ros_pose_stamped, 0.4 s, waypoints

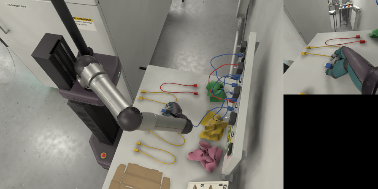R 401 55 24, -71 7 -70, 10 100 0, 19, tips 15 23 124, 15 71 125, 6 43 74, -10 40 66, -21 39 59. Base. Camera 635 -531 1276, -27 45 -85, 94 30 -14
pose: {position: {x: 0.4013, y: 0.0554, z: 0.0243}, orientation: {x: -0.046, y: -0.922, z: -0.017, w: 0.384}}
gripper: {position: 0.0191}
thumb: {thumb_x: 0.0152, thumb_y: 0.0231, thumb_z: 0.1244}
index: {index_x: 0.0150, index_y: 0.0710, index_z: 0.1253}
middle: {middle_x: 0.0061, middle_y: 0.0433, middle_z: 0.0740}
ring: {ring_x: -0.0096, ring_y: 0.0403, ring_z: 0.0662}
little: {little_x: -0.0212, little_y: 0.0390, little_z: 0.0595}
base: {forward: 0.0000, left: 0.0000, turn_left: 0.000}

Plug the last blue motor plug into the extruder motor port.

pose: {position: {x: 0.4012, y: 0.0546, z: 0.0128}, orientation: {x: -0.047, y: -0.922, z: -0.017, w: 0.384}}
gripper: {position: 0.0181}
thumb: {thumb_x: 0.0149, thumb_y: 0.0242, thumb_z: 0.1244}
index: {index_x: 0.0150, index_y: 0.0697, index_z: 0.1253}
middle: {middle_x: 0.0060, middle_y: 0.0434, middle_z: 0.0742}
ring: {ring_x: -0.0097, ring_y: 0.0396, ring_z: 0.0655}
little: {little_x: -0.0207, little_y: 0.0392, little_z: 0.0592}
